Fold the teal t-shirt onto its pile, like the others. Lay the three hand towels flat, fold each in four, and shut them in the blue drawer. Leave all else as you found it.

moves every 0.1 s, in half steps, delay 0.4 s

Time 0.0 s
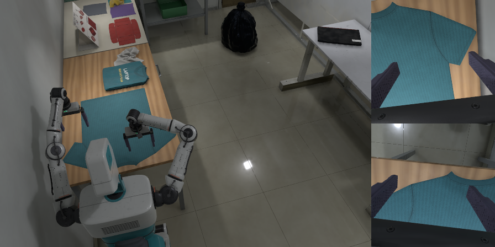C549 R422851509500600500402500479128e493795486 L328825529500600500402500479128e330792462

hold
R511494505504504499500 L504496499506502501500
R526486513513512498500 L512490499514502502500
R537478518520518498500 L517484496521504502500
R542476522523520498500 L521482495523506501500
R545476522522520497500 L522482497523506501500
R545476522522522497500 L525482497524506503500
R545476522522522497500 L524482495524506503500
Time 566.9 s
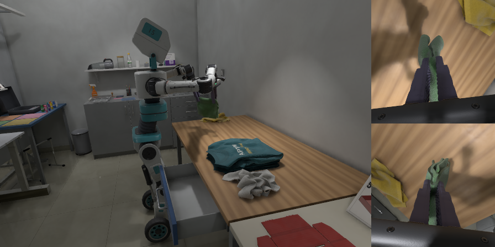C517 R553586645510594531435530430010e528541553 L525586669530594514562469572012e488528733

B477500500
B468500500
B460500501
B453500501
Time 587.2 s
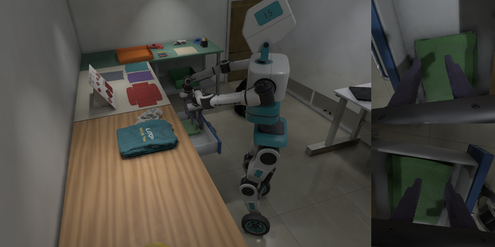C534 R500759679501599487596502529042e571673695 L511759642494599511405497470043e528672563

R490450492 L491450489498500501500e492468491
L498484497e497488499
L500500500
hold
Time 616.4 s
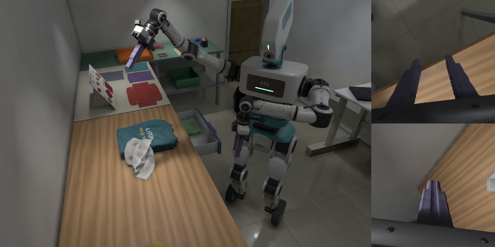C534 R434602522447570452540571558000e504609594 L557706489488599493496493400046e636643471

R501498497 B500500569
B500500572
B500500571
B500500568
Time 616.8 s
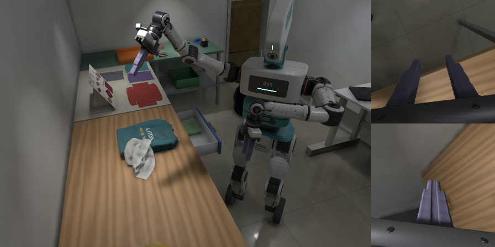C534 R444602498453570446532571563000e504609579 L570706481489599492509493401046e651643473

B500500561
B500500551
B500500540
R497500502 B500500526
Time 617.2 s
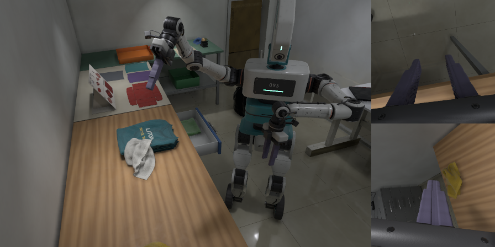C534 R467602461466570437518571568000e510608553 L594706472491599490530493405046e675643482

L498500501 B500500512
R495500503 L496500501 B505500502
B516500499
B530500499
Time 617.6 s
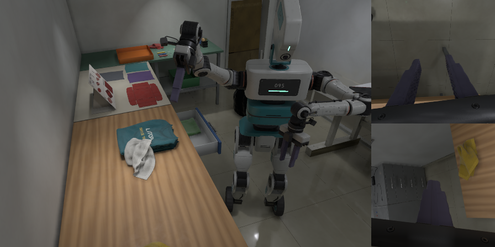C534 R492602436477570432506571571000e518608533 L615706468493599489546493411046e693643492

B542500500
R500506493 B551500500
B558500500
B562500500
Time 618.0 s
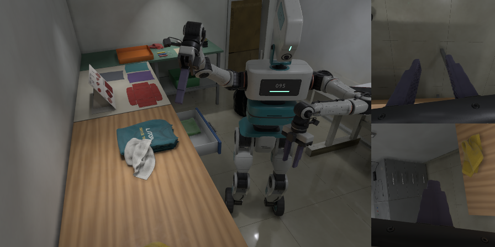C534 R492601434478569432505571570000e517608530 L615705466493599488547493412046e693643490

B562500500
B559500499
B553500499
B544500500
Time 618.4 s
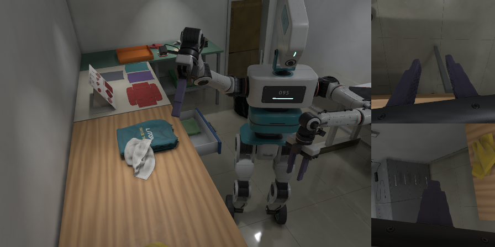C534 R490602412478570432505571570000e515609509 L613706445493599488547493412046e691643469

B533500500
B521500500
B509500499
B502500496
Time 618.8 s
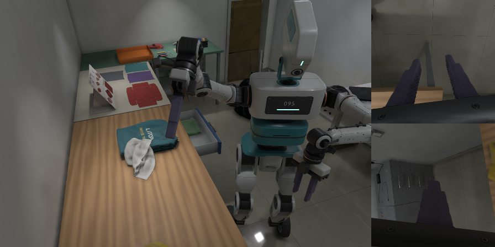C534 R487602385477570432506571571000e512609483 L610706418493599489547493412046e688643442

B501500488
B505500479
R497502499 B509500470
B511499462
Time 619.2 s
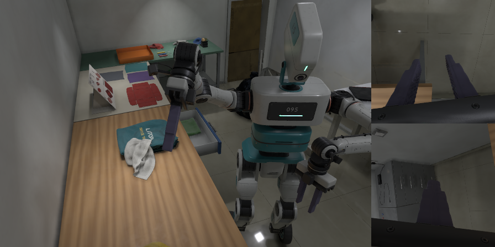C534 R486602375477570432506570571000e511609473 L609706407493599489546493412046e687643432

R498502501 B513499454
R497500502 B514499447
L497500499 B516500441
R500500500 B518499435
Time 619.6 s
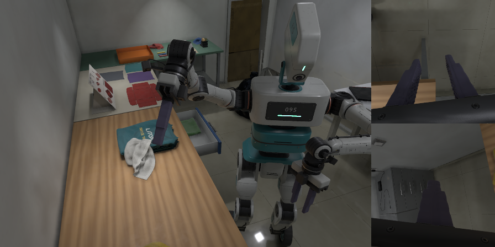C534 R477602382473570433510571570000e508609477 L602706407492599489541493409046e681643426

L498500501 B519499430
R497502502 B520499426
B520499423
B521498421
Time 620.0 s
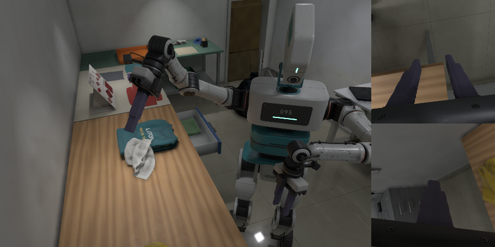C534 R454602400463570438521571568000e500609490 L582706405491599490526493404046e663643412

B521498419
B522498419
B522498419
B521499421
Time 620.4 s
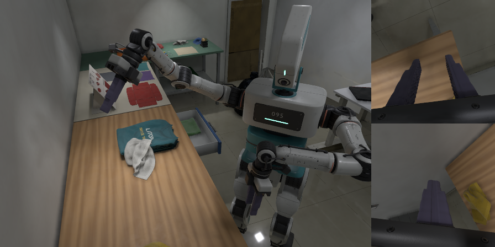C534 R428602432450570448535571561000e493609509 L553706408489599493504493400046e634643396

B520499424
B519499428
B518498432
R500500500 B517499437
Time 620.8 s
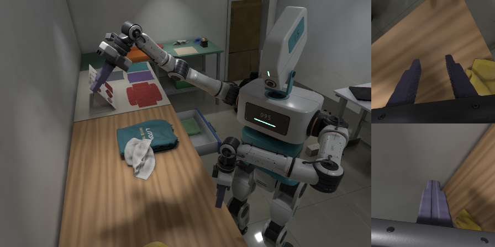C534 R408602472439570462549571551000e490609531 L523706418488599496479493402046e599643387

B515499443
B513499449
R501498497 L502500499 B512500457
B510500465
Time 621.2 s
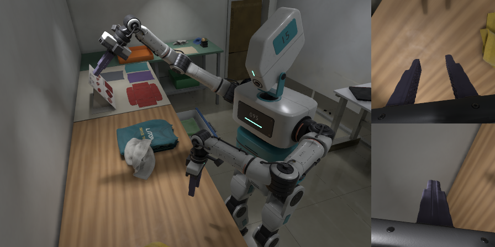C534 R399602512432570476559571538000e492609551 L500706434487599499458493409046e566643387

L501500497 B507500473
R501500497 B504500481
B502500490
R502500496 L501500497
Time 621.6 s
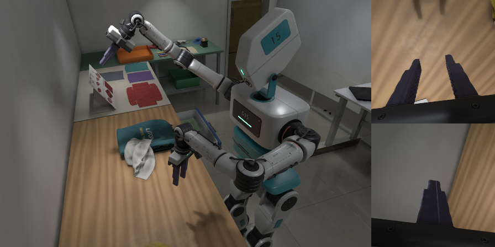C534 R398602541429570487565571528000e496609565 L485706448487599500444493417046e543643391

hold
hold
L501500502
hold
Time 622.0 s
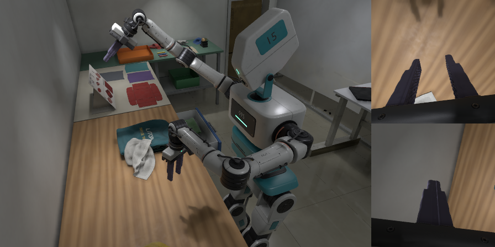C534 R399602552429570492566571524000e499609570 L481706454487599501439493421046e535643393

hold
hold
R521530498502498492510
R542562499501496483512
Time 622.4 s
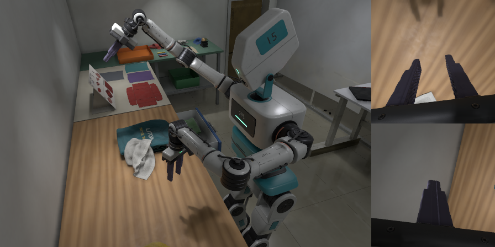C534 R400602551429570492566571524000e498609570 L481706453487599502439493421046e535643393

R548574500501496480500
R547572498501496480518
R546570494503496479500
R545570492502496477512
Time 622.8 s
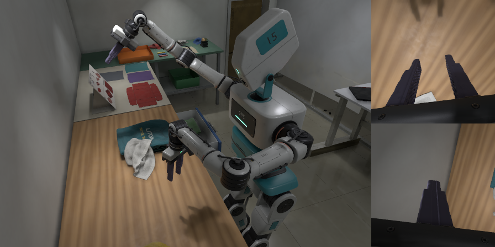C534 R404608551433574492570567526000e498613575 L481706453487599502439493421046e535643393

R542570491502496477500
R539570494500496478506
R536570493501496480500
R534568490501494480503
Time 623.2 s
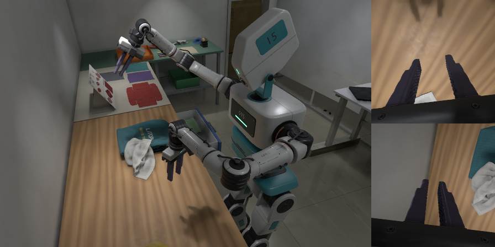C534 R414624550445583491578555529024e498620582 L481706453487599502439493421046e535643393

R531566489502494482500
R528566489503496483504
R528566489505496485500
R527566487503496486503
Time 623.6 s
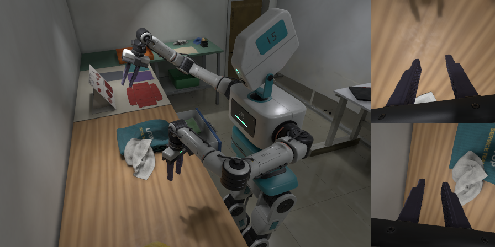C534 R421637549457590491584544531033e498625586 L481706454487599502439493421046e535643393

R526566488503496486500
R524564486503494486503
R523564485503494486500
R522564486505496485504
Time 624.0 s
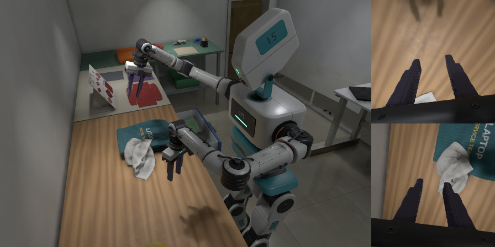C534 R427652546468594492587533536040e497631589 L481706453487599502439493421046e535643393

R521562484505496485500
R520562482504496488503
R518562483504496488500
R515558483503496486500
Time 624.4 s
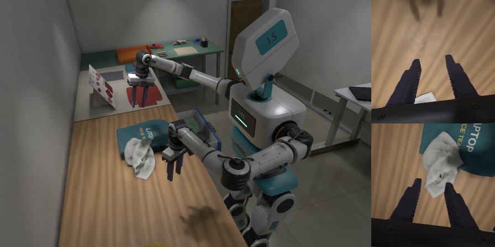C534 R433666543478597494589523539047e497637590 L481706453487599502439493421046e535643393

R510536489
hold
hold
hold
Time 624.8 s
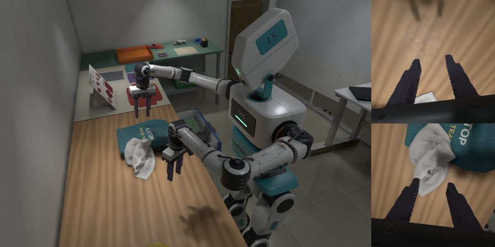C534 R437680539488599497590513543050e496641590 L481706454487599501439493421046e535643393

hold
hold
R488518479502486499500e492494484
R480538458502472496500e480502465
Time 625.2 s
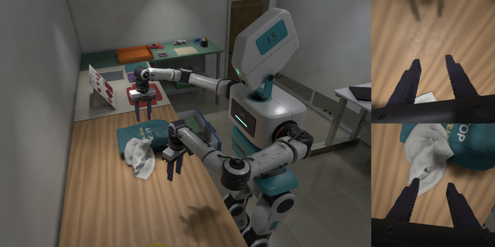C534 R438683538490599497590510543050e495643589 L481706454487599502439493421046e535643393

R476544449502466496500
R478544452503468498500
R480542455503468498500
R483542456502468496500
R485542459502468496500
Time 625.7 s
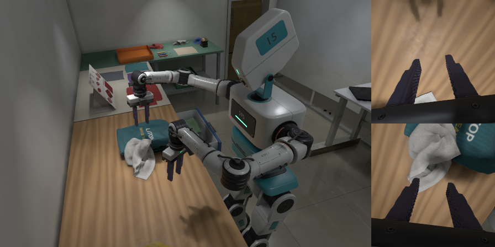C534 R435688533493600497583508555050e493643585 L481705453487599502439493421046e535643393

R487540463503468498500
R490540466502468499500
R494540468503468498500
R499540472503468498500
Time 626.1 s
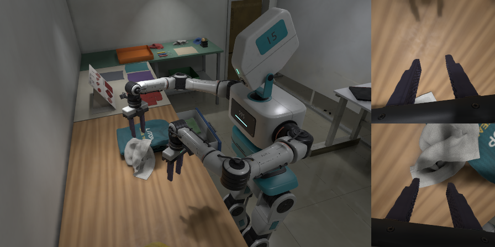C534 R431698523496600498567504574050e488646575 L481706453487599501439493421046e535643393

R502538474502468496500
R505538478501468497500
R507538478500468500500
R508536480499468503500
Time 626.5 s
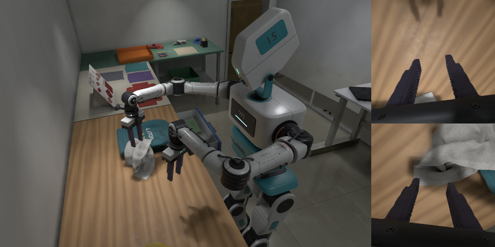C534 R429707515499600500547501588050e486649566 L481706454487599501439493421046e535643393

R510536482500466500497
R510538482500466500500
R508536483500468500500
R508536483500468500500
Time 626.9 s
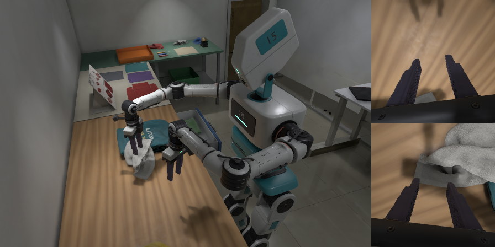C534 R430715510500600500524500597050e485652562 L481706454487599501439493421046e535643393

R509534485500468500500
R507536486498466501500
R507534488498466501500
R503534491500468500500
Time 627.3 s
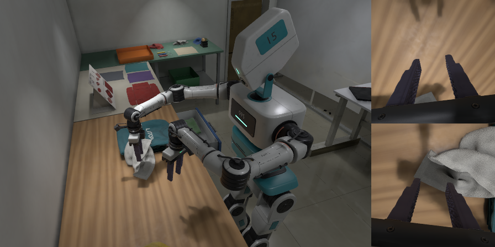C534 R433724506500600501495499600047e485656560 L481706454487599502439493421046e535643393

R504534492500470500500
R503532493500478500500
R502530496500486500500
R501532497500490500500
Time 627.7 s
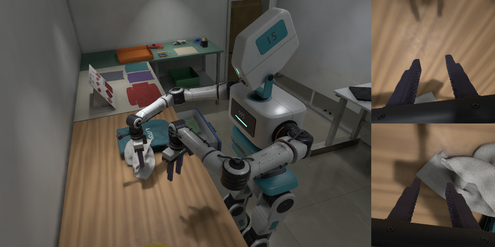C534 R434731504500600500473500596047e485659559 L481706454487599502439493421046e535643393

R501532497500490500500
R502530499500492500500
R502528499500492500500
R501516497
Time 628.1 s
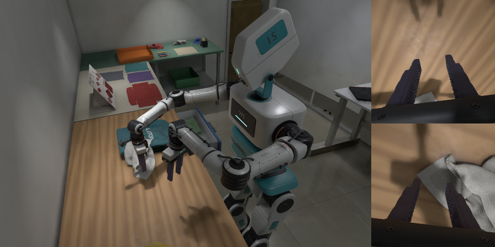C534 R435738502500600500458500591047e485662557 L481706454487599502439493421046e535643393

hold
hold
hold
hold
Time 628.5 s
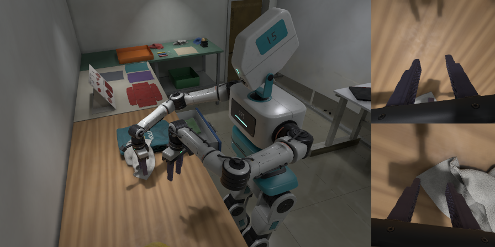C534 R435744502500600500453500588047e486665556 L481706454487599501439493421046e535643393

R498510504500502500500
R498520508498504501500
R498524508498506501500
R499520506500506500500
R498516501
R499514498
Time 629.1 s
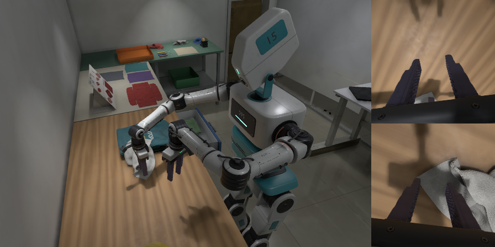C534 R435745502500600500453500588047e486666556 L481706453487599502439493421046e535643393

R500514500
R500512500
R500510500
R500508500500500500497
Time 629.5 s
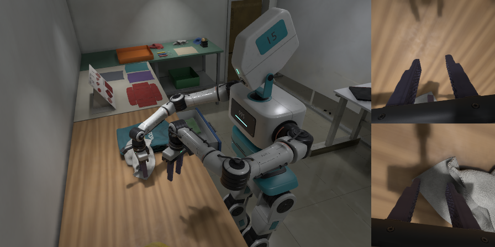C534 R434750503500600500456500590047e486668556 L481706454487599502439493421046e535643393

R500506500
hold
hold
hold
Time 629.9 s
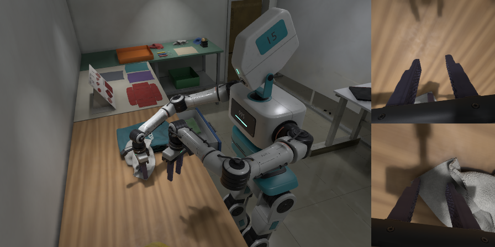C534 R434752503500600500456500590047e486669555 L481706454487599502439493421046e535643393

hold
R501504502500500500495
R499504503500500500490
hold
R499504503500500500492
hold
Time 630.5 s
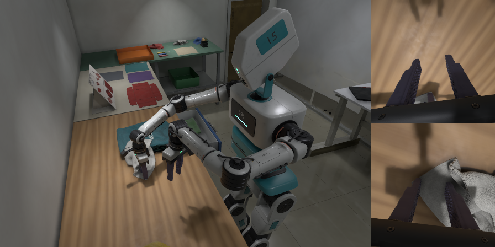C534 R434752503500600500456500590044e487669555 L481706454487599502439493421046e535643393

R499502503500500500496
R499502506
R498504504499500498494
R498504504
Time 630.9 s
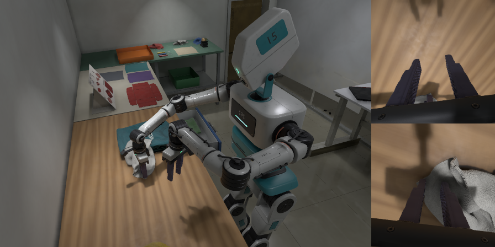C534 R434752504500600500456500590027e487669555 L481706453487599502439493421046e535643393

R499502503500500500495
hold
R498502504500500500494
R499502506500500500494
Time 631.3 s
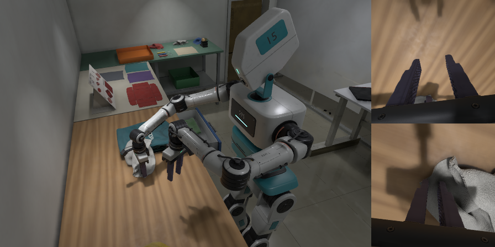C534 R434752504500600499456501590017e487669556 L481706454487599502439493421046e535643393

hold
hold
hold
hold
